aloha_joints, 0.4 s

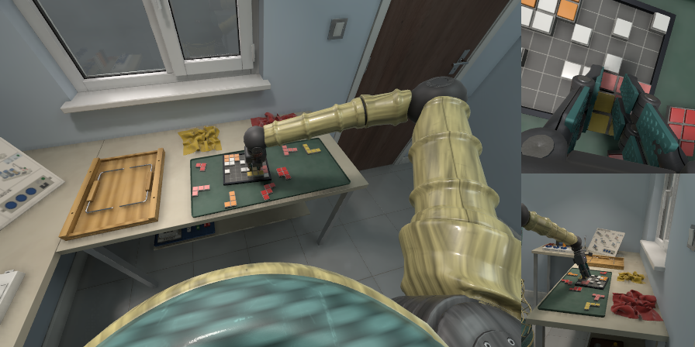R joints 99 40 65 115 -116 -66 87, 735 -111 68, 39 -2 -92, -5 -100 0, 23. Torso joints 652. Camera 127 -17 698, 65 -13 -75, -20 -98 0
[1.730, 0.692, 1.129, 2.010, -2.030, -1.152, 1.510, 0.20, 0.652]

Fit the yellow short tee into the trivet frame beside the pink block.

[1.725, 0.688, 1.122, 2.004, -2.034, -1.150, 1.510, 0.12, 0.652]
